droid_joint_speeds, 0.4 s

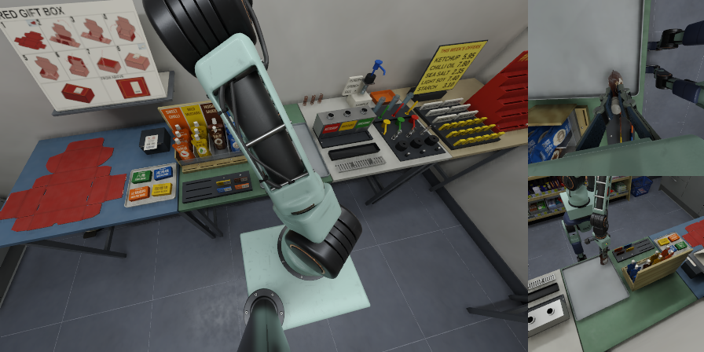R joints -37 40 -41 127 -127 -32 33, 406 13 107, 0 0 -100, -97 -23 0, 11. Torso joints 438. Base. Camera -15 121 758, 49 -10 -87, -20 -98 0

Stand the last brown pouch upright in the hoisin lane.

[-0.03, -0.03, -0.04, 0.01, -0.04, -0.02, 0.03, 0.93, 0.000, 0.000, 0.000, 0.000]
